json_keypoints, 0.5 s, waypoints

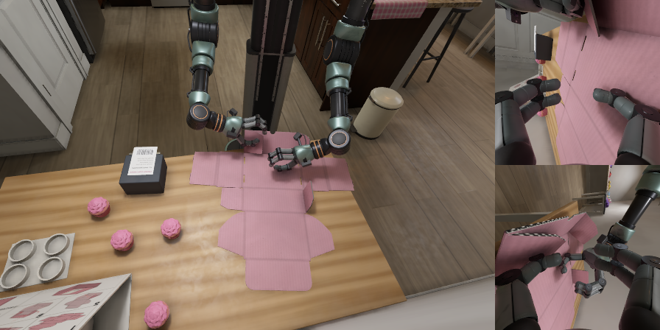R 324 -44 870, 1 94 -33, 0 33 94, 43, tips 0 -30 129, 12 30 131, -12 30 131. L 421 -14 828, 8 -88 -47, -23 44 -87, 43, tips 0 29 128, 12 -30 131, -12 -30 131. Base. Camera 913 -143 1506, -59 6 -81, 1 100 6
{"right": {"points": [322.6, -157.2, 909.8, 323.8, -54.5, 840.3, 323.8, -33.6, 899.5], "thumb": [0.0, -30.1, 129.2], "index": [11.5, 29.6, 130.6], "middle": [-11.5, 30.0, 130.8]}, "left": {"points": [410.9, 91.3, 884.5, 414.0, -0.2, 800.8, 428.1, -28.0, 855.0], "thumb": [0.0, 29.5, 128.1], "index": [11.5, -30.1, 130.7], "middle": [-11.5, -30.4, 130.6]}, "base": [0.0, 0.0, 0.000]}

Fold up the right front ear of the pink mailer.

{"right": {"points": [338.6, -174.5, 934.3, 339.8, -78.8, 855.1, 339.9, -52.2, 913.1], "thumb": [0.0, -31.9, 130.1], "index": [11.5, 29.7, 130.2], "middle": [-11.5, 30.1, 130.9]}, "left": {"points": [409.4, 93.7, 874.2, 410.9, 3.8, 786.1, 427.2, -29.1, 852.7], "thumb": [0.0, 42.4, 131.1], "index": [11.5, -30.0, 130.7], "middle": [-11.5, -30.4, 130.5]}, "base": [-0.1, -0.2, 0.000]}
